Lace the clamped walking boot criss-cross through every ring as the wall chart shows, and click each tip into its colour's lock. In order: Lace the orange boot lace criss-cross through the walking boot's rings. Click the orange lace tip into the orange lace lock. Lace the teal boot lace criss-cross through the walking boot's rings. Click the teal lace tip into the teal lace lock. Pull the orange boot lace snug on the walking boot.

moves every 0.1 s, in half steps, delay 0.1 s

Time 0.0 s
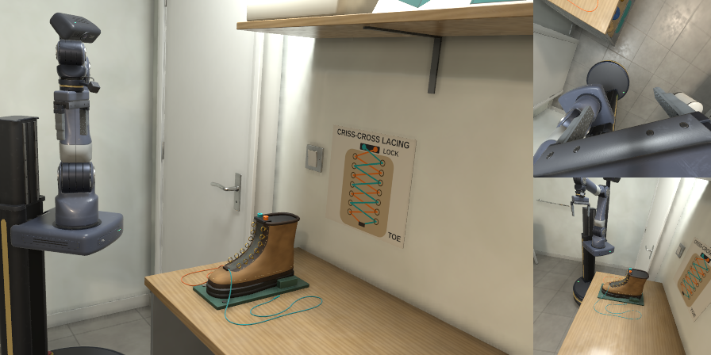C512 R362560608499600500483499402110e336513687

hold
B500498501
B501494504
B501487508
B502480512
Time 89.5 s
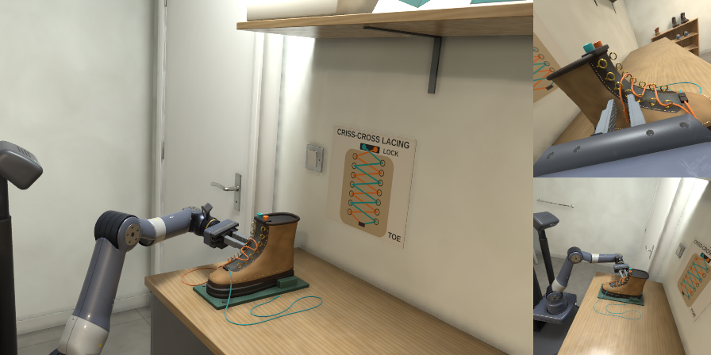C512 R493631603580511442441512421022e408612563

R506502492
R509504493500500500485
hold
hold
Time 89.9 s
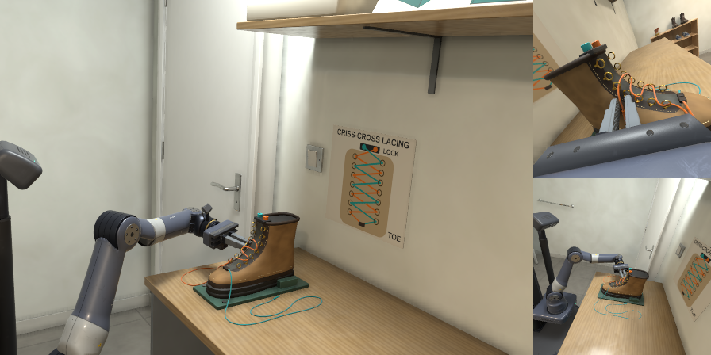C512 R493632603581511442441512420004e408612563

hold
hold
hold
R498502494499498504500
R490498501496494509500
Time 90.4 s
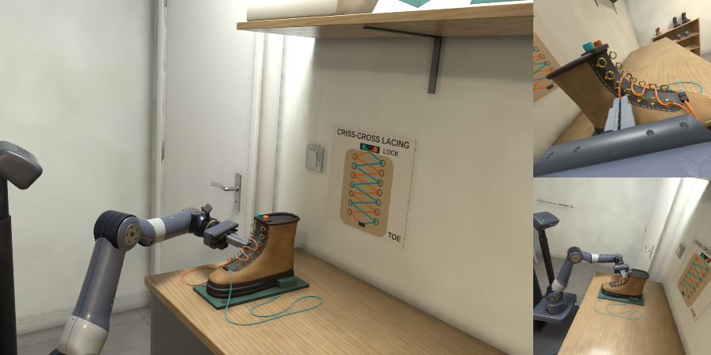C512 R493632603581511442441512420002e408612563

R477492509489482520500
R467486516482466532500
R461482517479458542500
R463482515477454544500
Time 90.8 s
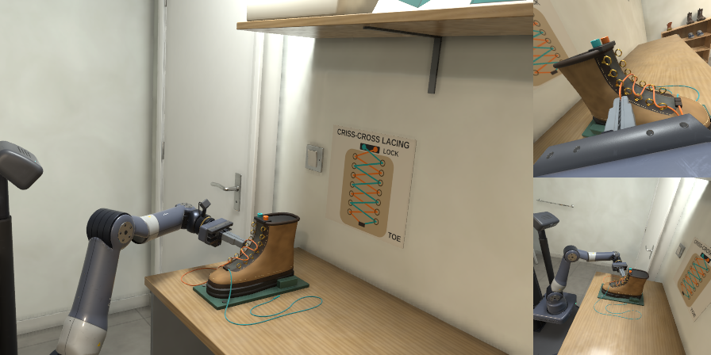C512 R488630606587522456456494410002e402607554

R465484514477452544500
R463482515475452545500
R465480510474450541500
R470478503473448537500
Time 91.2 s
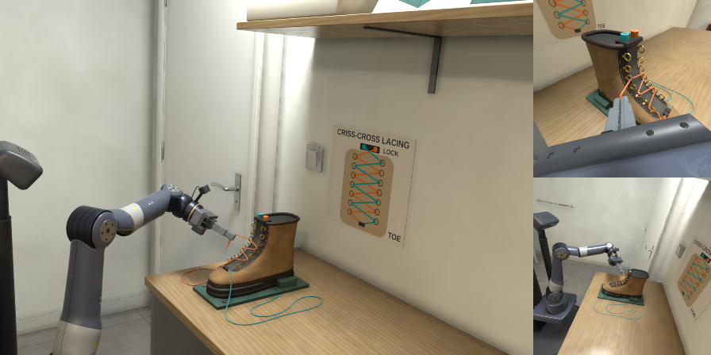C512 R480626609587546481496468405002e396604541

R474474495472446533500
R478472490469446530500
R481470485468444526500
R483472484469442521500
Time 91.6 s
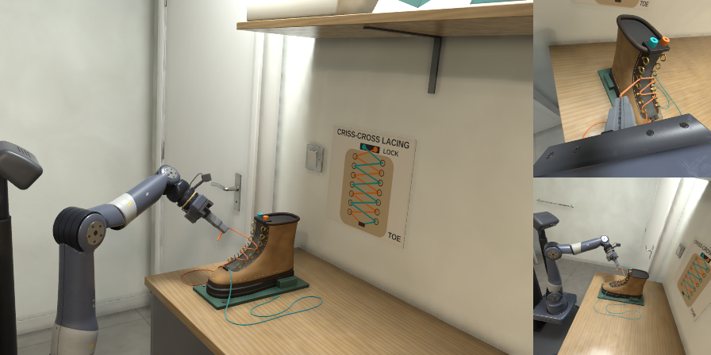C512 R475621608576565502542453423002e393603533

R486472479471440515500
R491472476473440508500
R499472473474440497500
R504474470478438488500
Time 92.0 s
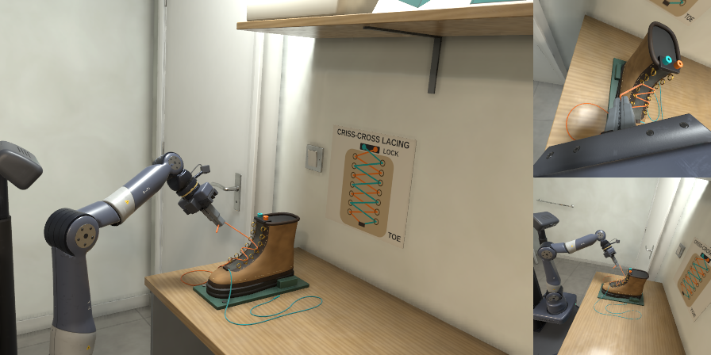C512 R473615603565574519574445461002e390602527

R510478468484438480500
R515482471488438474500
R522492477493442467500
R527502484498446463500
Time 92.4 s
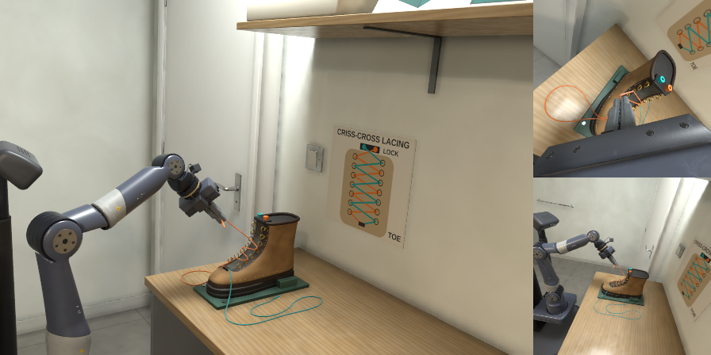C512 R475612598563569537574433499002e384603520

R526508490501456468500
R526512495505468474500
R522514498506474477500
R520514498506476477500
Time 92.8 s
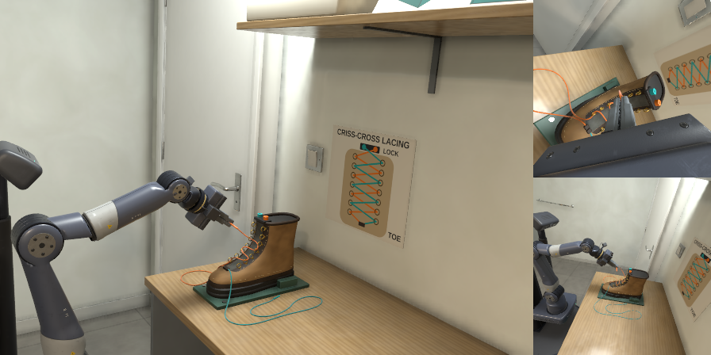C512 R480613596561554558553417521002e376604517

R523512500507478479500
R523512502505480482500
R521512502503482482500
R520512503505484482500
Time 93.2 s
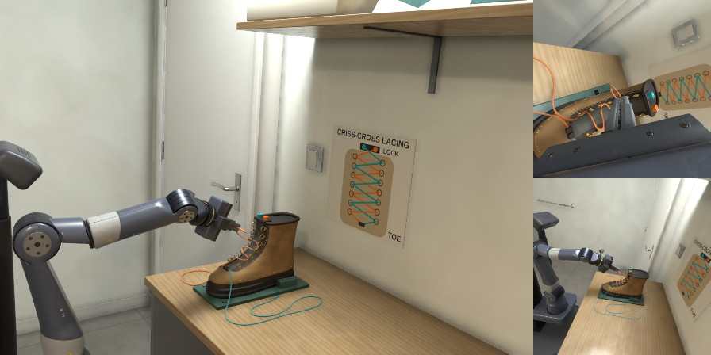C512 R485616596558542570536410524002e376603520

R524514505506484484500
R529514508504484484500
R526510509504490491500
R515504508
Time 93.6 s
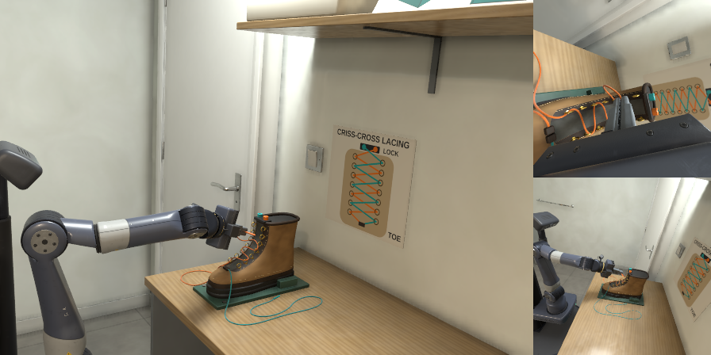C512 R491620597552532579520405525002e382603523

R506500505
R502500501499500498500
hold
hold
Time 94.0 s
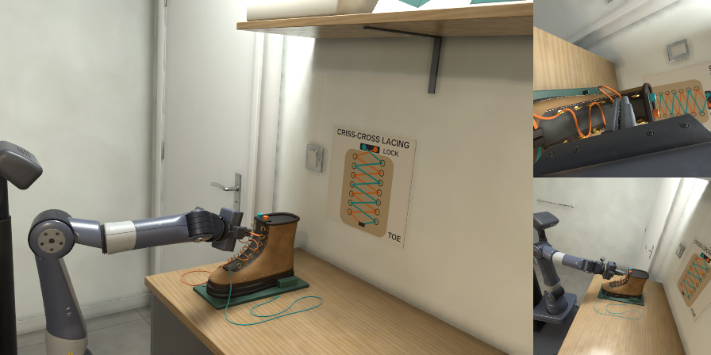C512 R492620598552531579519405525002e383602524

hold
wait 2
R498498501
hold
hold
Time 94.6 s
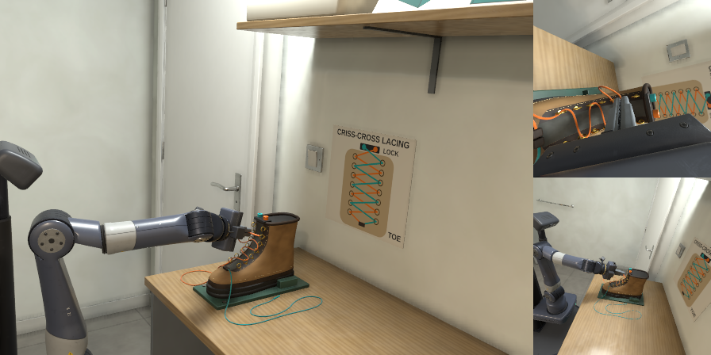C512 R492620598552531579519405525002e383602524

hold
R504500501501502502500
R507498502502504501500
R508498500502502501500
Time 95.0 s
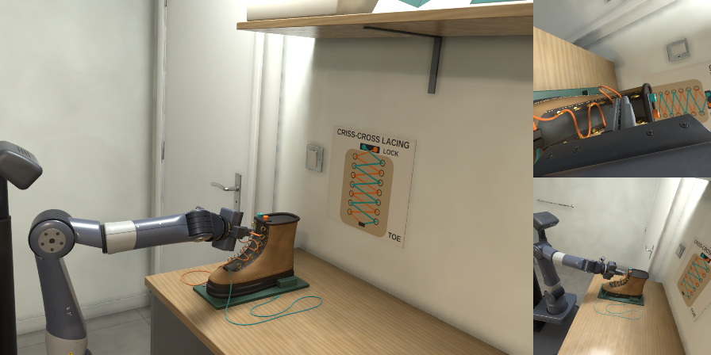C512 R493620599553531579519405524002e383602524

R507500494501498502500
R506500492501496502500
R507500494502496499500
hold
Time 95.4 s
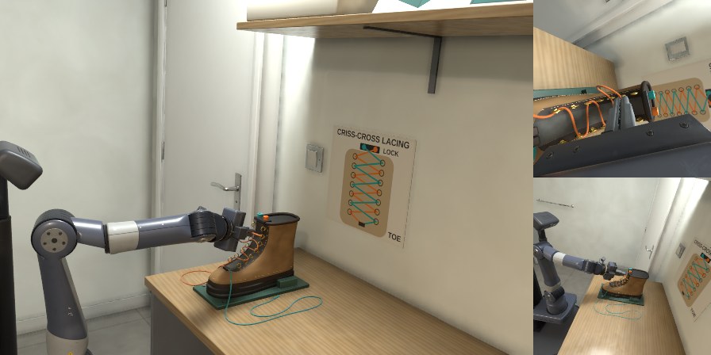C512 R494620598551530580520405523002e384602524

R501500498500498500500
hold
hold
hold
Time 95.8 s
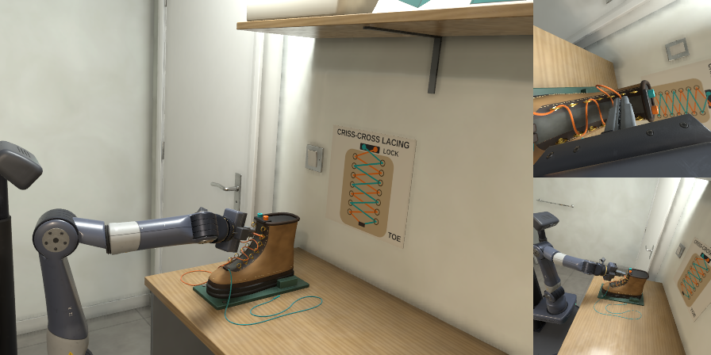C512 R495620597551530581519405523002e385602525

R510502497500512500500
R518502497500524500500
R517500495502526499500
R514500492502522499500
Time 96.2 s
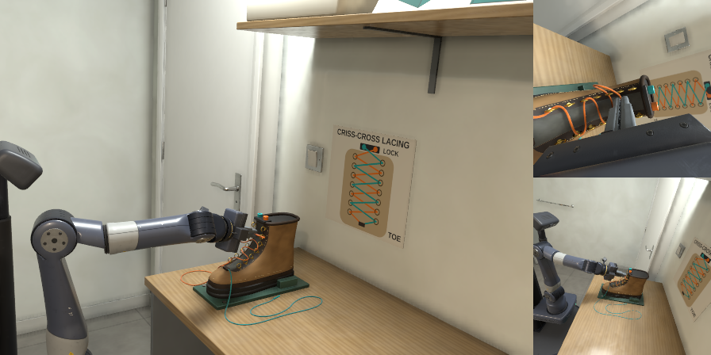C512 R497620597560530575522405521002e384602524

R516502489499518498500
R515502487498518499500
R511502488500516500500
R506500492502512501512
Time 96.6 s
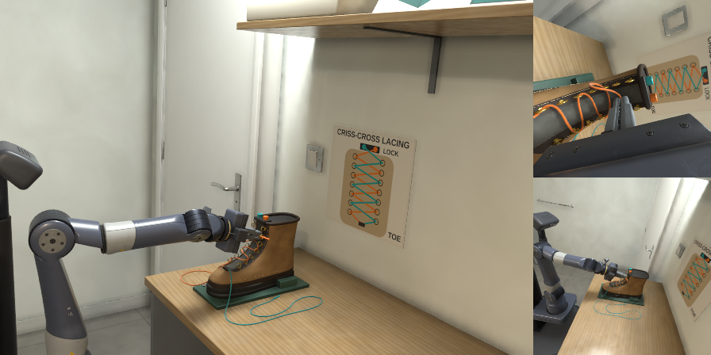C512 R500621595571529565524404517002e382603523

R505500494
R501500496
hold
hold
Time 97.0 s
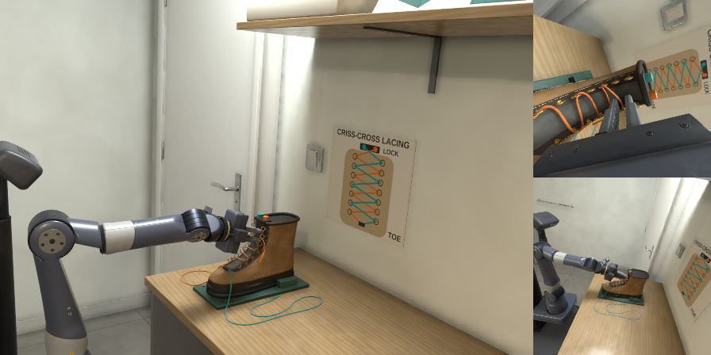C512 R501621594572529563525404516014e382603523

R494498493
R490496488500500500507
R489496482500498500500
R491496477500496500500
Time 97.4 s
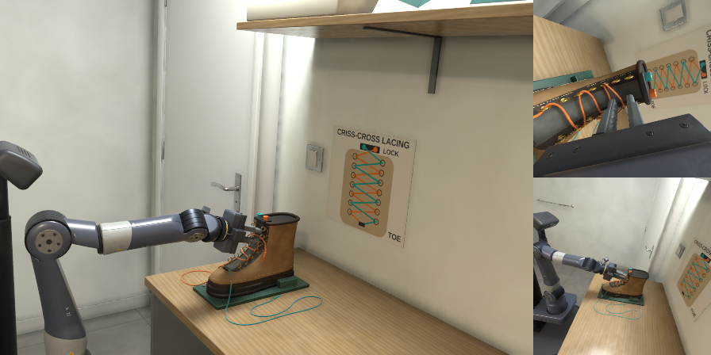C512 R499620593571529564525404516021e380603522

R494498473502496501500
R500498471502496501500
hold
R501500498500498500500
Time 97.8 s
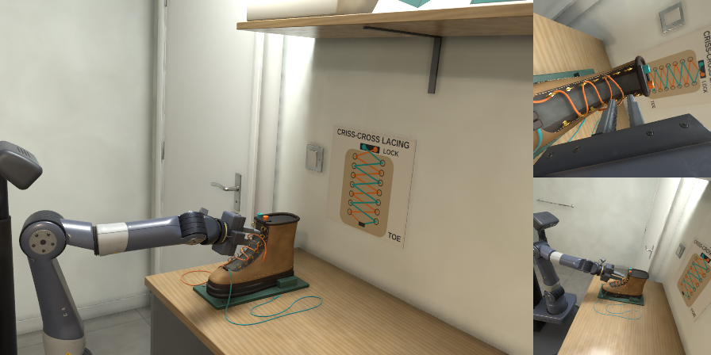C512 R498620588569529566525405516021e379603522

hold
hold
hold
R501502498505496511508
R503504497511490524500
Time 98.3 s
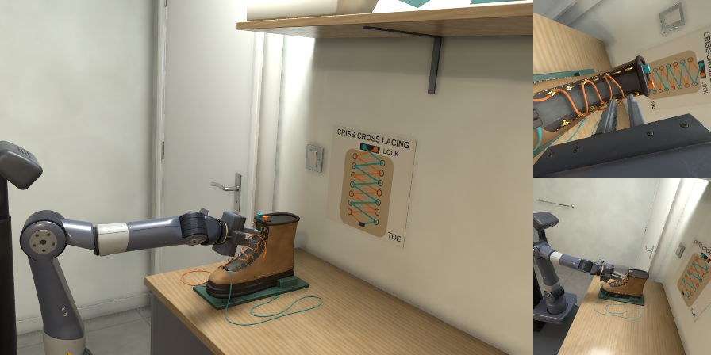C512 R498620589568530567526405516021e379603523

R507508494517484537500
R509510493522480546500
R509512493525478551500
R506512492526476553500
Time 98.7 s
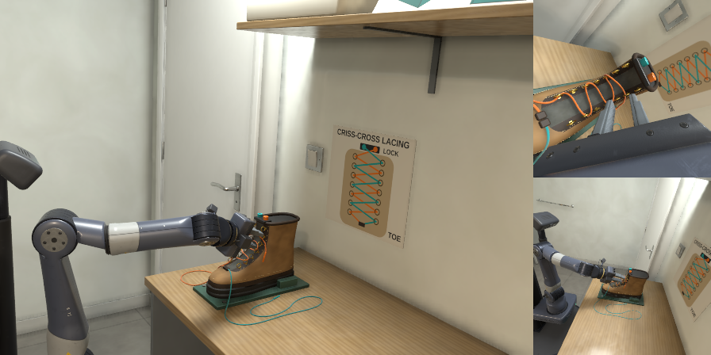C512 R500622587549537579552415508029e391602526

R506512492524476554500
R509514493524476554500
R510514497525476551500
R508516500525476551500
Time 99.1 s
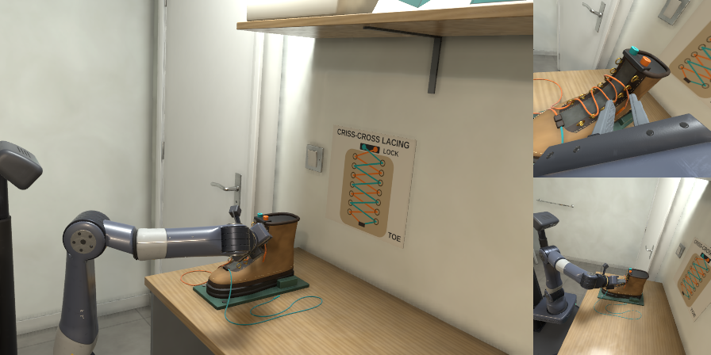C512 R501625586519534592581441506029e409604527

R509518502524476554500
R509518502524476554500
R509518504525476551500
R509518504523478550500
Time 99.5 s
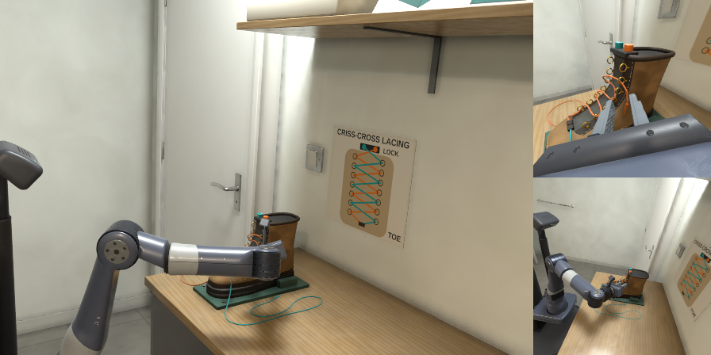C512 R503629586494520598595471512029e423609527

R507514504518482543500
R503508503514488527500
R501504502508494512500
R500502500
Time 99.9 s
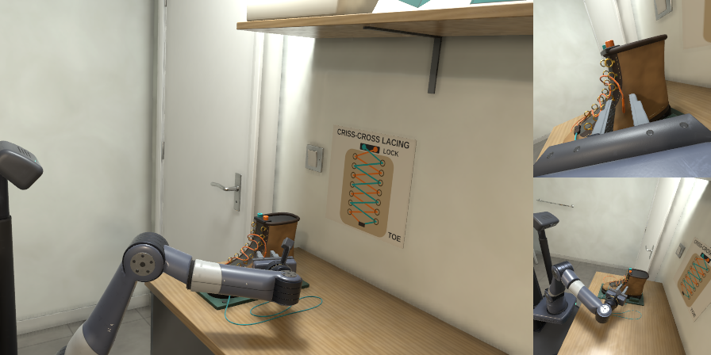C512 R505632587477501597597499523029e436615528

R499500498500500500500
hold
R498496501501500502493
R501490504503500510500
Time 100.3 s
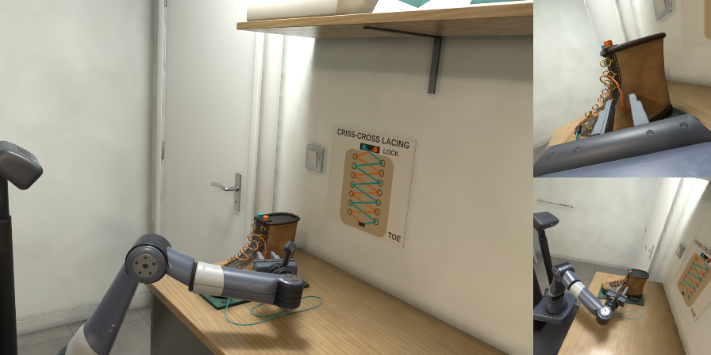C512 R505632587476500597597500524027e437615528

R502482508505500517500
R503480510507500519500
R503482510506500515500
R502490506503500510500
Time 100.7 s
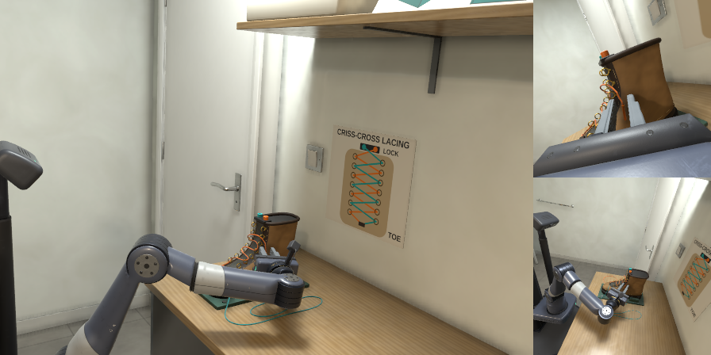C512 R506629589477492597596512524022e437616529

hold
hold
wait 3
R496498501500500500492
R495498504
